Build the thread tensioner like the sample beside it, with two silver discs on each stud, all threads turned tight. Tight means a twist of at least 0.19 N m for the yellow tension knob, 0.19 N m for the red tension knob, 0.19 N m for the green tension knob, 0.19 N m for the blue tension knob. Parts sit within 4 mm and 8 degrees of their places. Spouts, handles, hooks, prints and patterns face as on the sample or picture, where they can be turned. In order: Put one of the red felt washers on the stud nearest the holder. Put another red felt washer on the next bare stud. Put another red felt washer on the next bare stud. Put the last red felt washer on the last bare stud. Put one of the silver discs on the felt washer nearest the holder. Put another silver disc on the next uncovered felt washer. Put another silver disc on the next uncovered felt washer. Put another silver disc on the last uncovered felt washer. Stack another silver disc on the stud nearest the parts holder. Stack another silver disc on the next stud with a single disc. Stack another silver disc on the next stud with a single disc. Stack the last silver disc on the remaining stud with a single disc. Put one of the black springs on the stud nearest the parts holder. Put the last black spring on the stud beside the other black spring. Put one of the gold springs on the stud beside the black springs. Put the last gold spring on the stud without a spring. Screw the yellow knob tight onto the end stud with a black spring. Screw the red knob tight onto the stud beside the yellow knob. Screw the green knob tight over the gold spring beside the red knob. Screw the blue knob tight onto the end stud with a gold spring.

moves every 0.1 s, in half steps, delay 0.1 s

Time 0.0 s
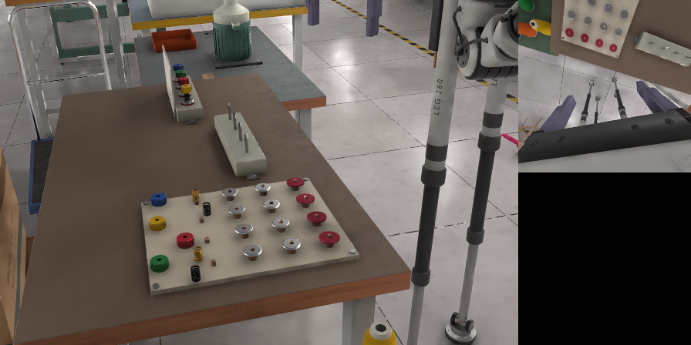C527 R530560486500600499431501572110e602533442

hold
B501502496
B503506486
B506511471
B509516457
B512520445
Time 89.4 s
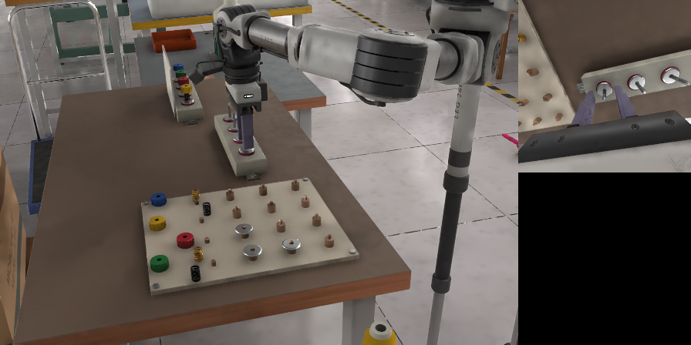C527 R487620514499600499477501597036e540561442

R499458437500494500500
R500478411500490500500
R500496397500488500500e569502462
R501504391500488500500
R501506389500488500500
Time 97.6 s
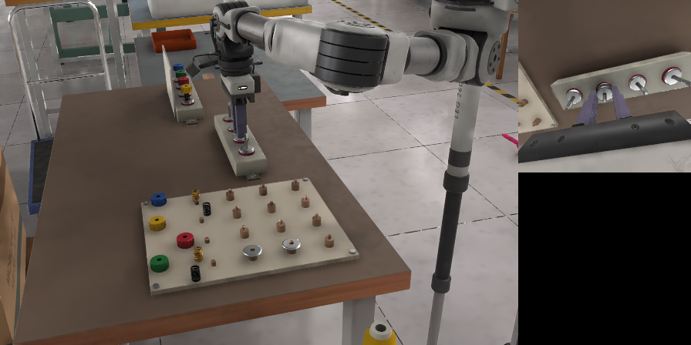C527 R484622529499600499477501597026e529561452

R500512500
R500508502500500500510
hold
R500500500
hold
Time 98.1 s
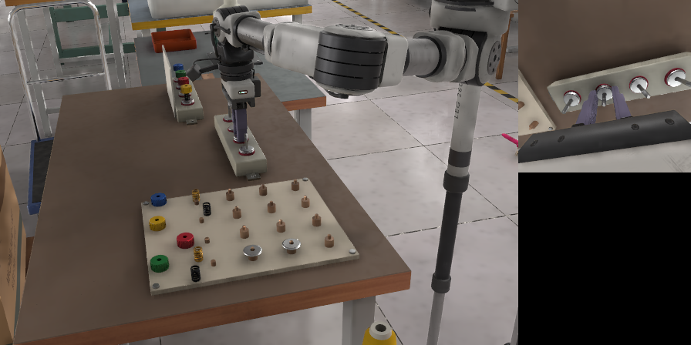C527 R484624529499600499477501597033e528562452

hold
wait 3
R500490500
R500476500
R500460498
R501448494
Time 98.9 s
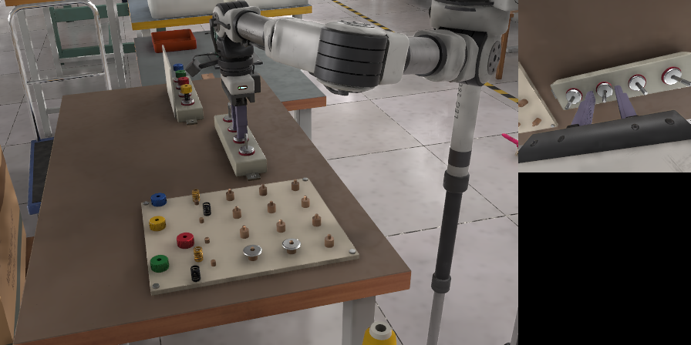C527 R484621529499600499477501597036e529561452

R506446473e528470484
R513454446500496500500
R519474419500492498500
R523494404500492498500
R522504398500492500500
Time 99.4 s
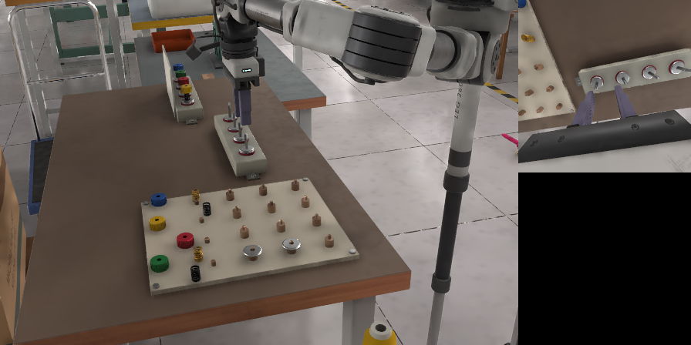C527 R487610516500600499474501596036e538555445

R522504398500490500500
R524502398500490500500
R524504398500490500500
R524504398500490500500
R524504398500490500500
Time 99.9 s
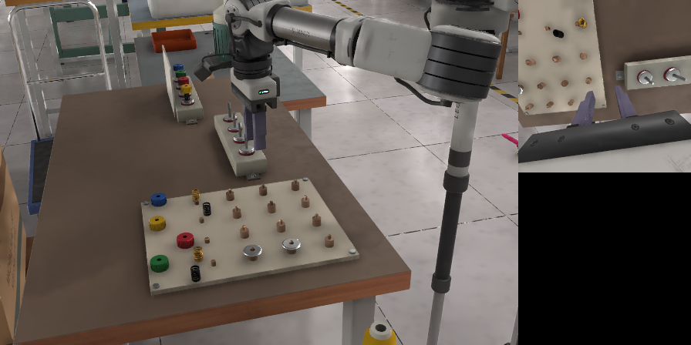C527 R493612489499600500465500594036e560559432

R522504398500490500500
R522504398498490498500
R524504398498490498500
R524504398500490500500
R524504398500490500500
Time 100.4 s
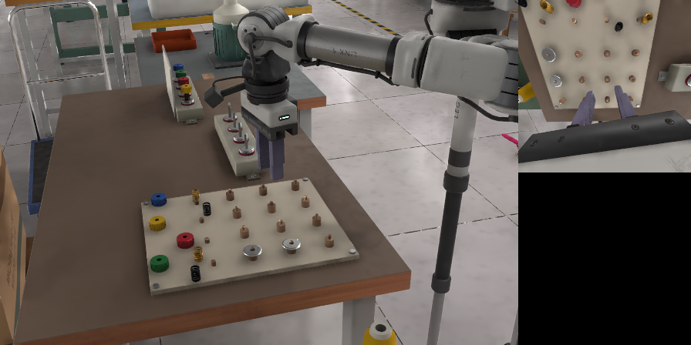C527 R500613462500600499457501590036e580563426

R522504398498490500500
R521510406498490500500
R519520419500490500500
R513538446500492500500
R506552471498492500500
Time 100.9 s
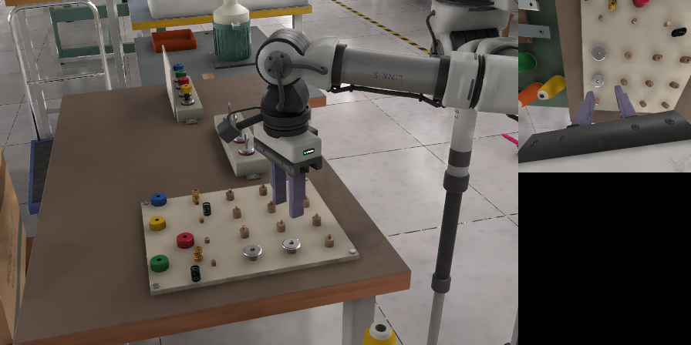C527 R506616438500600500449500586036e594567425

R501552490498490500500
R500542498500490500500
R500530500500492500500
R500524500500494500500
R500516500
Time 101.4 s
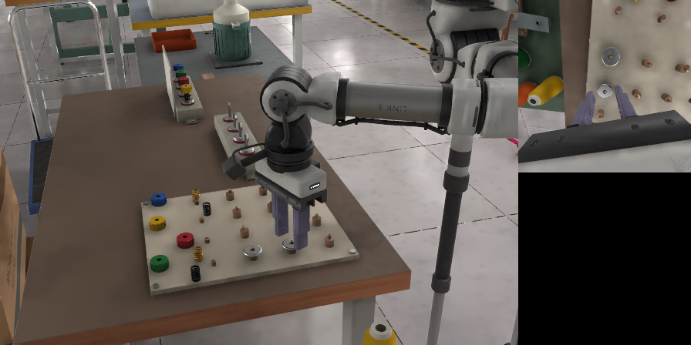C527 R506627435500600499443501582036e596572425

R500510500
hold
hold
hold
R500500500500500500486
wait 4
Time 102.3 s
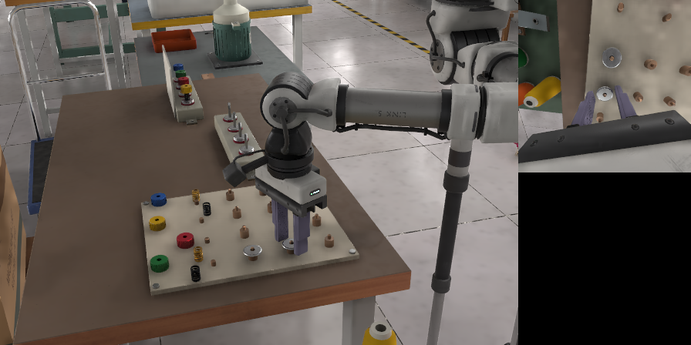C527 R506629435500600499442501581036e596573425

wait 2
R500500500500500500494
R500498500
R500490500
R500478500
R500466500
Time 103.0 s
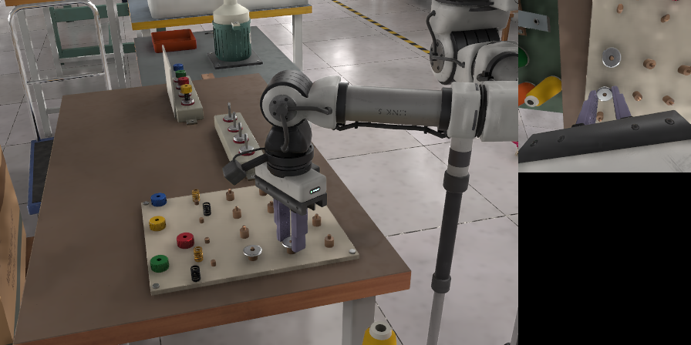C527 R506628435500600499442501581026e596573425

R500450502
R499434506500502500500
R494430529500506500500
R485444563500508500500
R478464590500510498500
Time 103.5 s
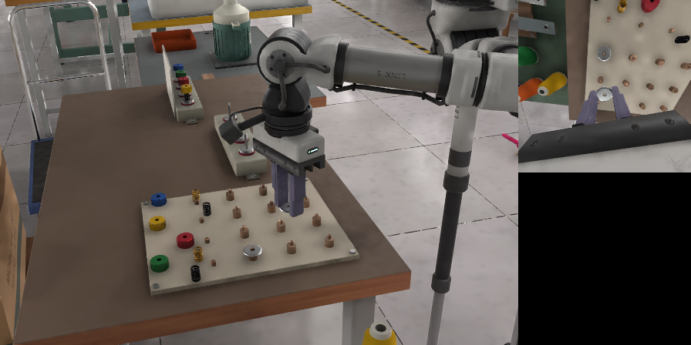C527 R505613439500600499444501583026e595566425

R476484602500510498500
R475496609500510500500
R475500609502510500500
R477498608502510500500
R477498608500510500500e432480516
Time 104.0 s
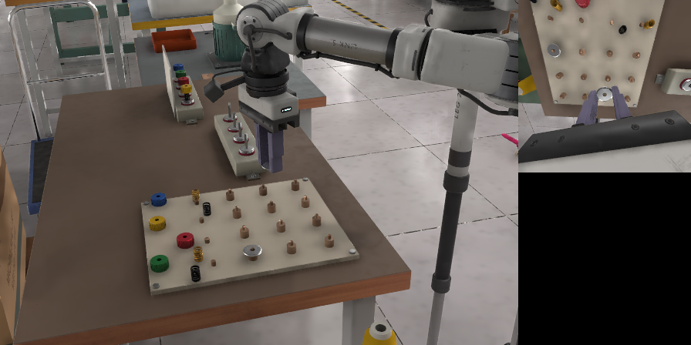C527 R499609467501600499452501588026e580561427

R475498609500510502500
R475500609502510500500
R475498607502510500500
R475498607500510500500
R475498609500508500500
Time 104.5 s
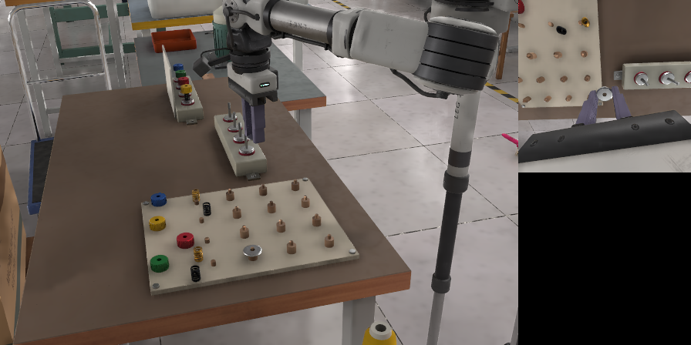C527 R492609496500600499460501592026e559556433

R475498609500508500500
R475500607502510500500
R477500606502510502500
R476498604500510502500
R477498596500510500500
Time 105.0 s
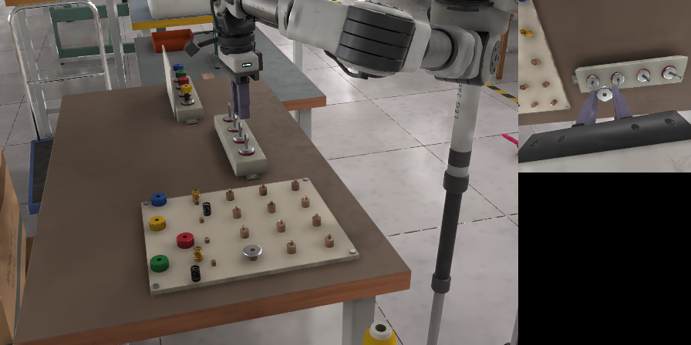C527 R485609524500600499468501595026e536554447

R481502583500510500500
R485506567502510502500
R489508550502508502500
R492512531500506500500
R494514517500504500500
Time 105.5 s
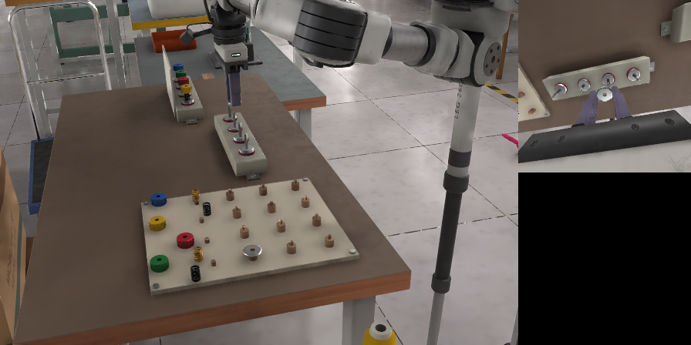C527 R480610543500600500476500597026e522553462

R499510506
R500506500
hold
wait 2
R500502500
R500506500
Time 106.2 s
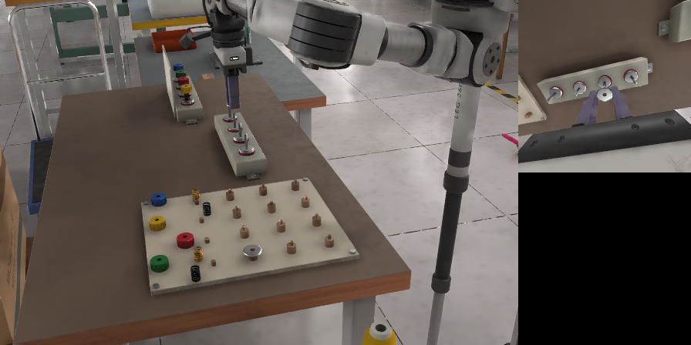C527 R480612544499600500477500597026e520555464

R500510500
R500512500
R500512500
R500510500
R500510500
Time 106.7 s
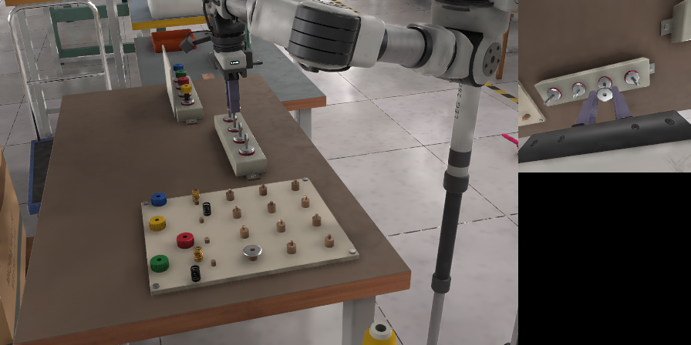C527 R480614544500600500477500597026e520556463

R500510500
R500510500
R500510500
R500510500
R500510500
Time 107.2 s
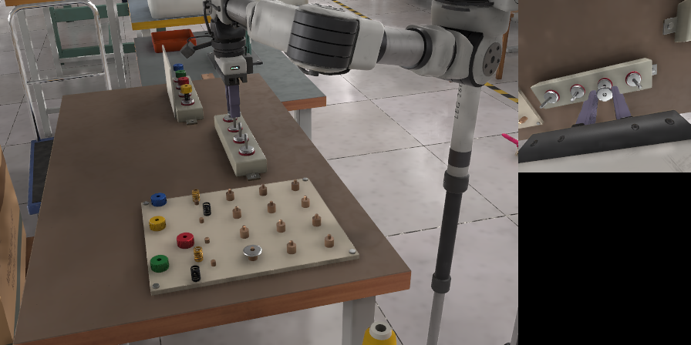C527 R480617544499600500477500597026e520557463

R500510500
R500512500
R500512500
R500510500
R500510500
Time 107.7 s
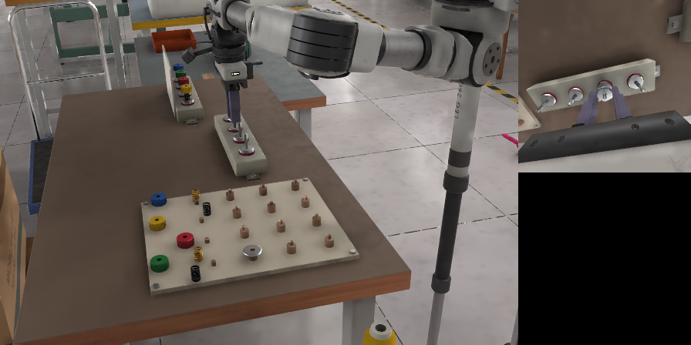C527 R480620544500600500477500597026e519558463

R500510500
R500510500
R502510500
R502512500
R500512500
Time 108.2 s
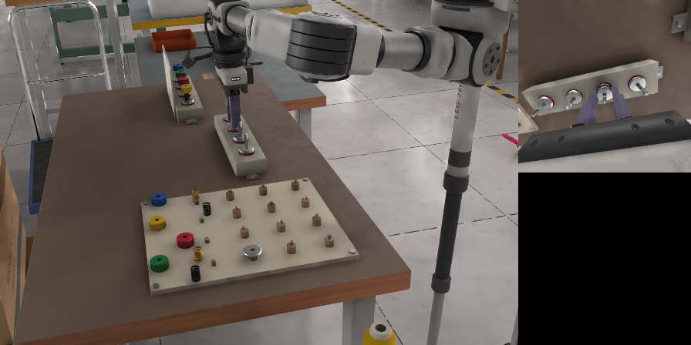C527 R480623544500600500477500597026e519560463

R498508500500500500510
hold
R500502500
hold
hold
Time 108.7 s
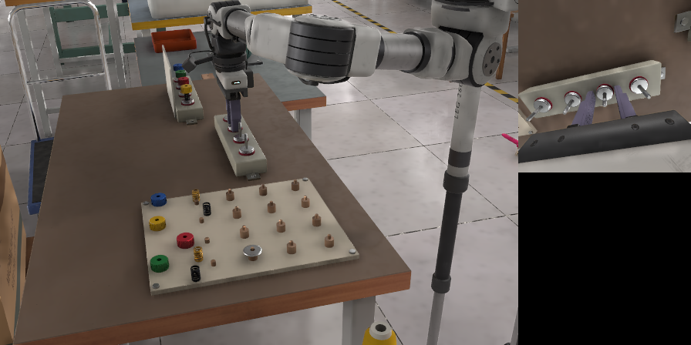C527 R480624544499600500477500597036e519560463

hold
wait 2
R500488500
R500474500
R500458500
R501446494
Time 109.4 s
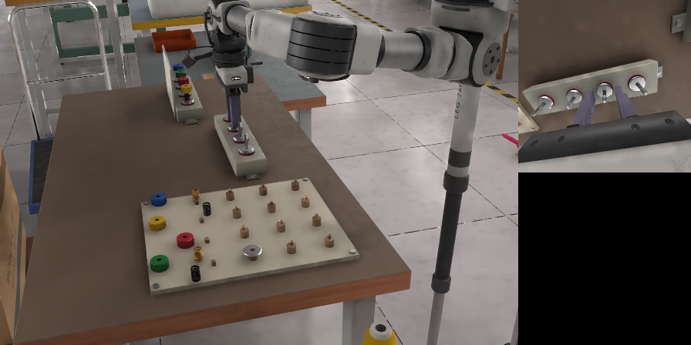C527 R480621544499600500477500597036e519559463

R503446467
R506456439500496500500e543474460
R508476412500494500500
R508492400500492500500
R509502392500490500500
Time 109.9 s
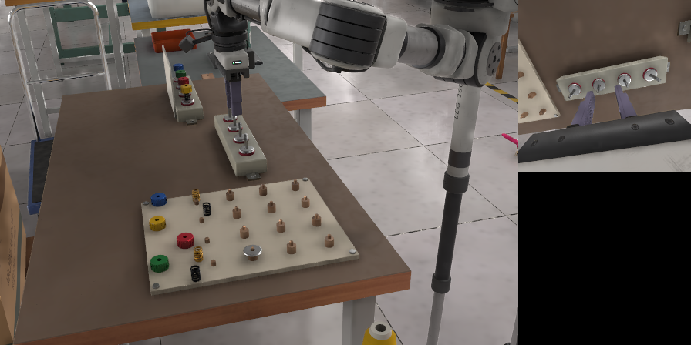C527 R482610530499600500474500597036e528554455

R511504391500490498500
R511504391500492498500
R509504392498492500500
R509504390498492500500
R509502392500490500500
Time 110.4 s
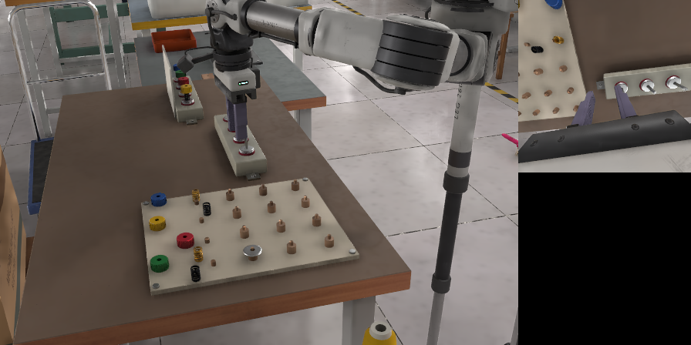C527 R484611501499600499467501594036e547557439

R509502392500490500500
R511504391500492500500
R511504391500492500500
R509504392498490500500
R509504392498490498500
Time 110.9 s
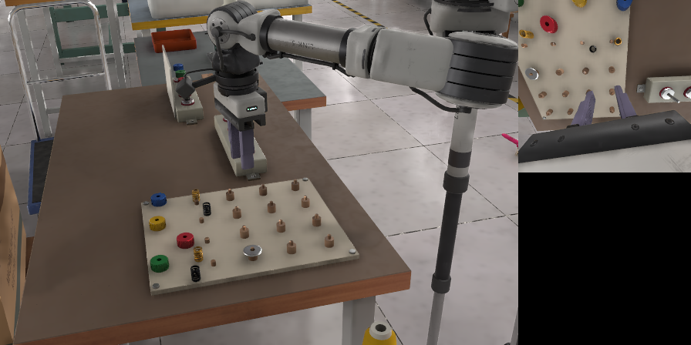C527 R488612472500600500459500591036e565560430

R509504390500492498500
R509502390500492500500
R509504394498490500500
R508510400498490500500
R508518412500492500500
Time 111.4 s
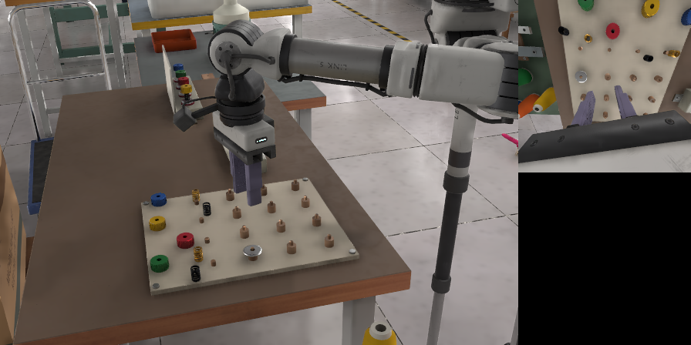C527 R490613443500600499451501587036e577563427

R506536439500492500500
R503552467498490500500
R501552490498490500500
R500544498498492500500
R500532500500494500500
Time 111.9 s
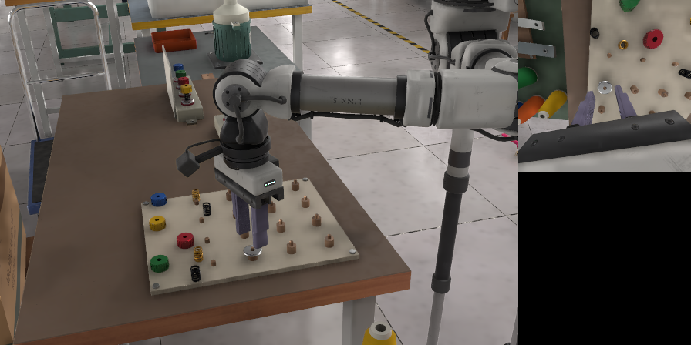C527 R492624432500600499444501583036e581569425

R500524500500496500500
R500516500
R500510502500498500500
R500506500
R500502500
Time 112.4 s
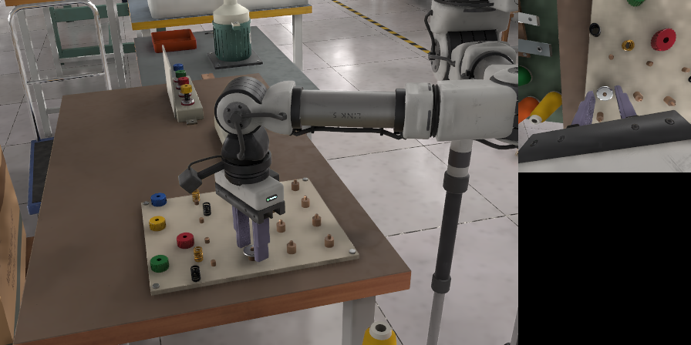C527 R492629432501600499442501581036e581571425

hold
hold
R500500500500500500486
hold
hold
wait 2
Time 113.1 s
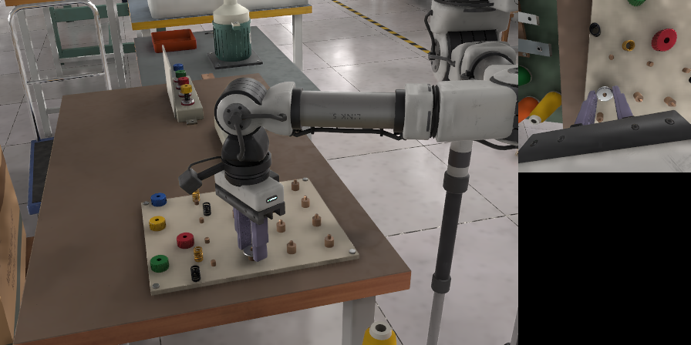C527 R492629432501600499442501581027e581572425

hold
R500496500
R500490500500500500494
R500478500
R500464500
R500448502500502500500
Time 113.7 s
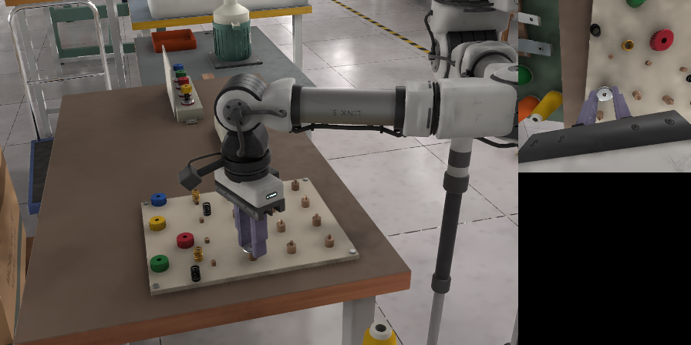C527 R492627432501600499442501581026e581570425

R499432508500504500500
R497432533500506500500
R492446570500506500500
R489468596500508500500
R489486609500510500500
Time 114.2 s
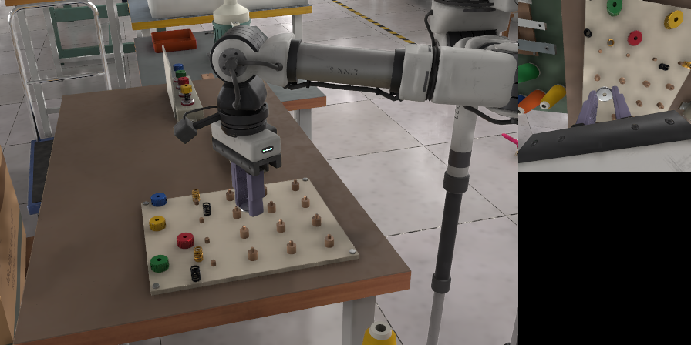C527 R491611439500600499445501583026e579563427

R488496613500510500500
R488498615502508500500
R488498615502508500500e446482518
R488498615502508500500
R488500613500510500500
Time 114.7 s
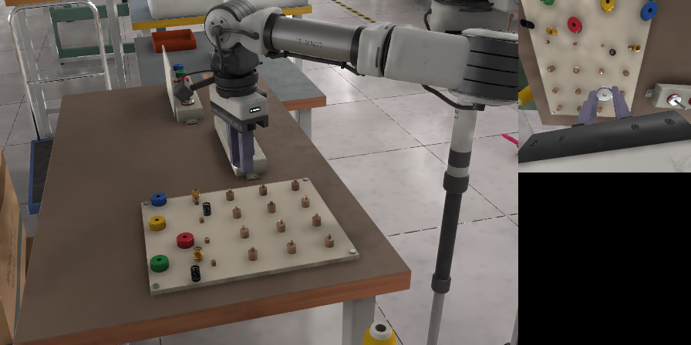C527 R487609469500600499452501587026e568559430

R488500613500510500500
R488498613502508500500
R490498615502508500500
R490498613500508500500
R488500613500510500500
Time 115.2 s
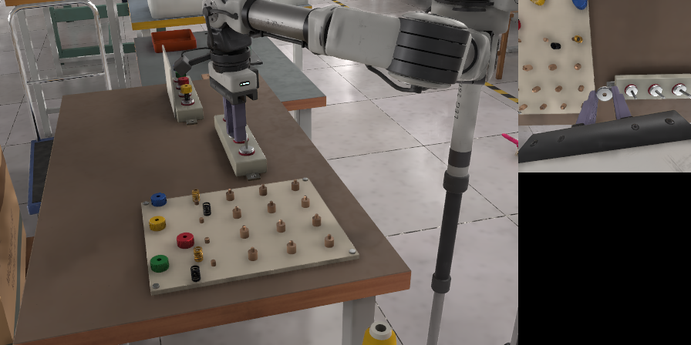C527 R484609499500600499459501591026e549555438

R488500613500510500500
R488498613502508500500
R488498613502508502500
R488498613500510502500
R489498609500510500500
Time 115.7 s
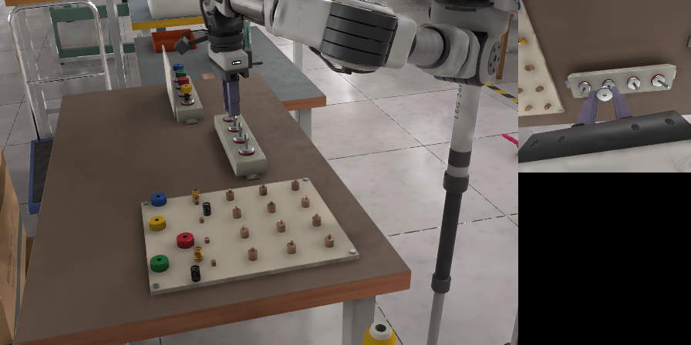C527 R480609529500600499466500594026e529553454

R490500600500508500500
R490502588500508500500
R492504572500510502500
R495510553502508502500
R497514533502506500500
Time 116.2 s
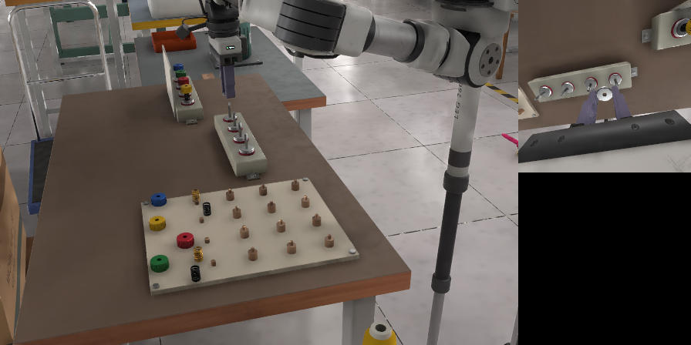C527 R477609553500600499474501596026e515552473

R496514517
R499510506500502500500
R500506502
hold
hold
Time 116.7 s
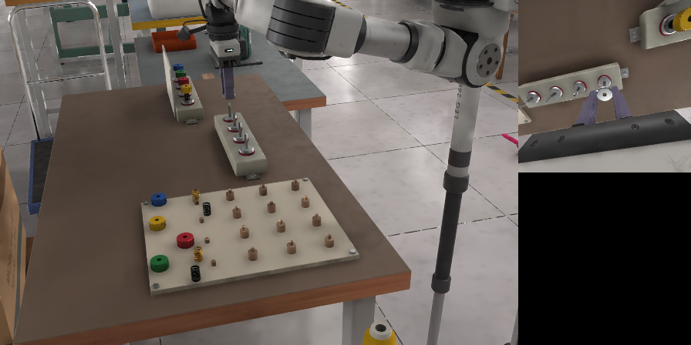C527 R477612559500600499477500597026e513554477

hold
R500502500
R500506500
R500510500
R500512500
R500512500
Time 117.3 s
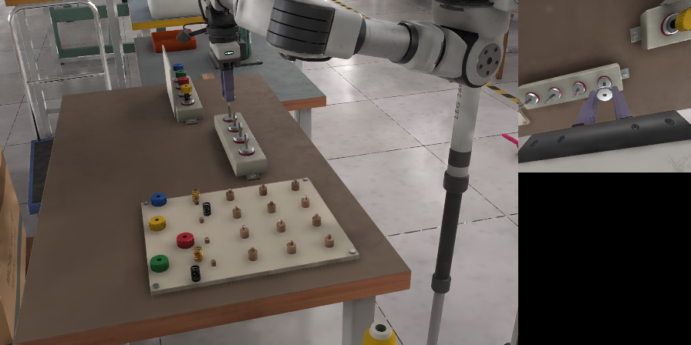C527 R476614559500600499477500597026e512555477

R500512500
R500512500
R500512500
R500512500
R500512500
